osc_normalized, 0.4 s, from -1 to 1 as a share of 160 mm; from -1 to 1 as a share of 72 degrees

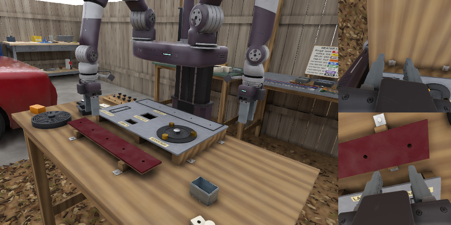R 427 -76 95, -1 0 -100, -6 -100 0, 52. L 103 432 133, 0 0 -100, 100 -6 0, 38. Base. Camera 834 717 413, -70 -63 -35, -68 73 5

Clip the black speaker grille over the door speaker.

[0.221, -0.546, -0.059, 0.000, -0.003, 0.105, -0.10, 0.002, 0.000, -0.001, 0.000, 0.000, 0.000, 0.18, 0.000, 0.000, 0.000]
